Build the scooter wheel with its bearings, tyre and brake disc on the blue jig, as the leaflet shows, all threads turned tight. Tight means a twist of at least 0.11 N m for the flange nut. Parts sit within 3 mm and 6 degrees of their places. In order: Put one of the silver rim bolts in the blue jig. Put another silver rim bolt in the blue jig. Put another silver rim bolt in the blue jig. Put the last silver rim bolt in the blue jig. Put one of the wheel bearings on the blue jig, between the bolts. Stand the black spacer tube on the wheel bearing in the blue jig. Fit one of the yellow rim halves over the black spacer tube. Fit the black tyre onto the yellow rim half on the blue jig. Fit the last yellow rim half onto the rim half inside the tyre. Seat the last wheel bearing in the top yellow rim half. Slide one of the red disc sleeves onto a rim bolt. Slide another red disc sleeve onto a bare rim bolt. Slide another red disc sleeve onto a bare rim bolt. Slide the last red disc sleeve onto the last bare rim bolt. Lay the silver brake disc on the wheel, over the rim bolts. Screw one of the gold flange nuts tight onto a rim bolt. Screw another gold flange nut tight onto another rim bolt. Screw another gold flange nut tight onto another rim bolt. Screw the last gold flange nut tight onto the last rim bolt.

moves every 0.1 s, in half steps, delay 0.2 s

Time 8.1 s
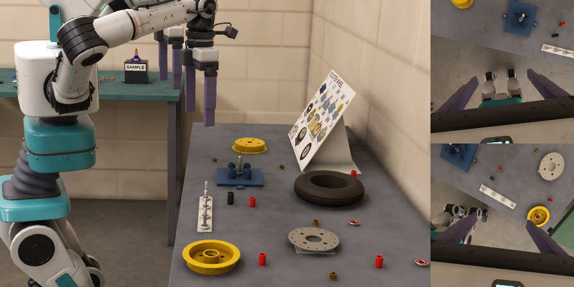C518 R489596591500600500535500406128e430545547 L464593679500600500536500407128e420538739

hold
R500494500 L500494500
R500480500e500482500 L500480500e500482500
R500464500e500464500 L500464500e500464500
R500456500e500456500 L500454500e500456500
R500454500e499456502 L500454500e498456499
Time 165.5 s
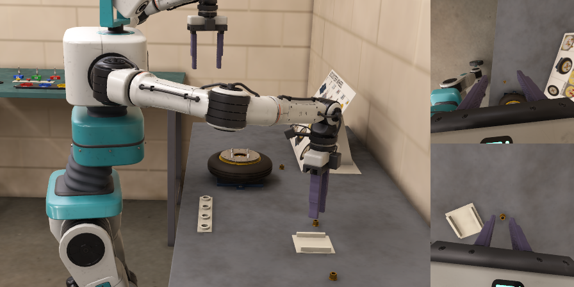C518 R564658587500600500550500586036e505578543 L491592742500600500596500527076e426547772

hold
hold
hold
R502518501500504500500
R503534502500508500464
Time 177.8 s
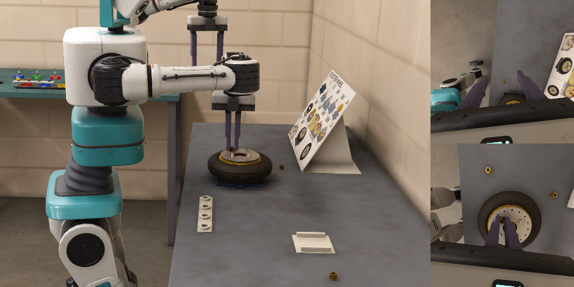C518 R512642674500600500596500472012e514570599 L491591742500600500596500527076e426546772

R500500500500612500500
R500500500502612501500e500494500
R500500500502614501500
R500500500500614500500
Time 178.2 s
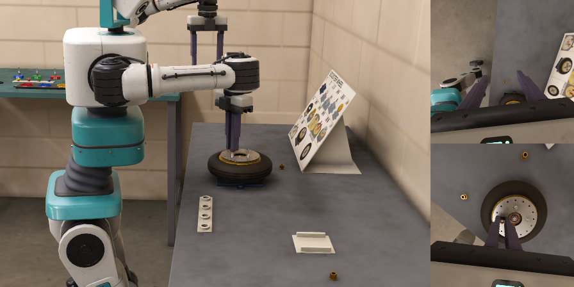C518 R512642674500600500540500409012e514569599 L490592742500600500596500527076e426547772

R500500500500614500500
R500500500500614500500e500496500
R500500500500612500500
R500500500500604500510e499488502
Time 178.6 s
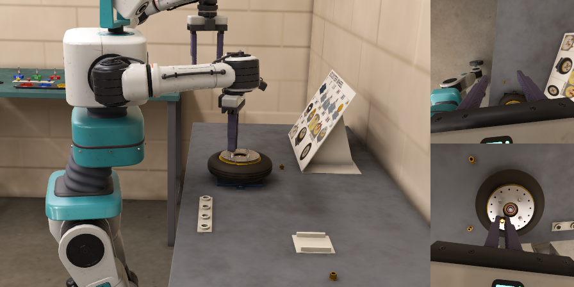C518 R512643674500600500455500411012e514569599 L490592742500600500596500527076e426547772

R500500500500566500500
hold
hold
hold
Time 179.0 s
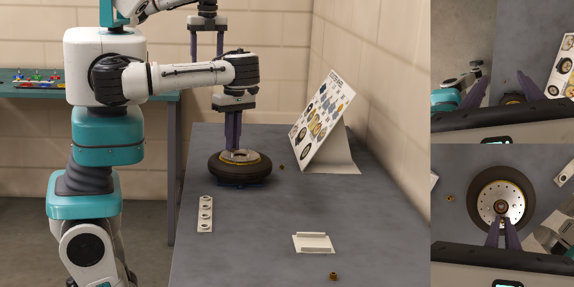C518 R512643674500600500412500453022e514567599 L490592742500600500596500527076e426547772

hold
hold
R500500500500452500500
R500500500500404500500
R500500500500388500500
